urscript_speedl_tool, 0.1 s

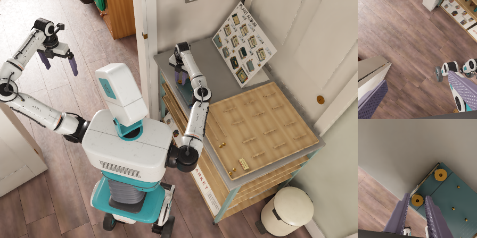R 69 1418 1121, 0 100 0, 85 0 -52, 32. L -498 1163 969, 0 100 0, 97 0 -26, 128. Base. Camera 1476, 4 85 52, 100 -4 0

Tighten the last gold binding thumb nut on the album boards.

speedl(in_tool([-0.004, 0.000, 0.002, 0.03, -0.01, -2.07]), a=5) # right
rq_move(190) # right
speedl(in_tool([0.000, 0.000, 0.000, 0.00, 0.00, 0.00]), a=5) # left
rq_move(0) # left
set_base([0.000, 0.000, 0.00])
